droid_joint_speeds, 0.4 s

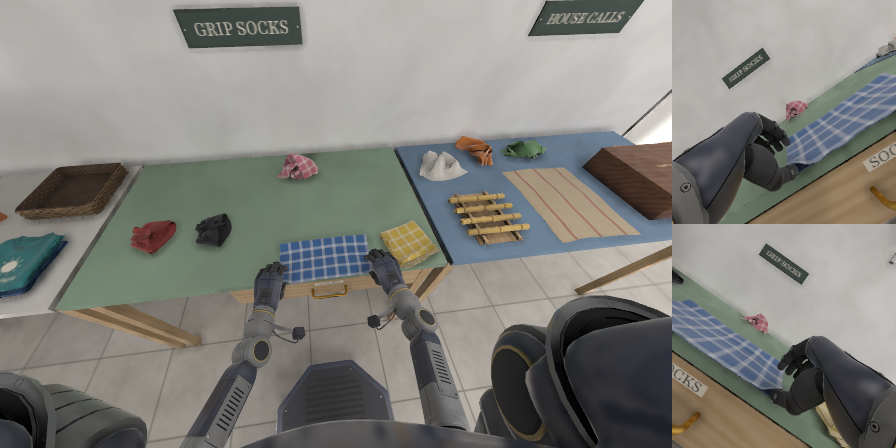R joints 15 -25 -4 94 108 -26 -114, 436 -160 830, 65 19 -74, 73 14 67, 31, tips 15 24 124, 21 69 126, 4 69 125, -13 67 122, -28 71 110. L joints -22 -26 3 94 42 15 -35, 428 121 831, 67 -14 -73, -73 8 -68, 30, tips 15 -24 124, 21 -69 126, 4 -69 125, -13 -66 122, -27 -71 109. Torso joints 638. Base. Camera 106 -8 1493, 61 -7 -79, -12 -99 0

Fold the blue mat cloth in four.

[-0.33, -0.02, 0.17, 0.16, -0.59, 0.22, 0.73, 0.67, 0.000, 0.006, 0.000, 0.000, -0.003, 0.000, 0.000, 0.000, 0.000, 0.001, 0.002, 0.001, -0.001, 0.003, -0.001, 0.49, -0.02, -0.24, 0.16, 0.11, -0.39, -0.27, 0.67, 0.000, -0.005, 0.001, 0.000, 0.000, 0.000, 0.000, 0.000, 0.000, 0.001, -0.005, 0.002, 0.000, 0.000, 0.000, 0.000, 0.000, 0.000, 0.000]
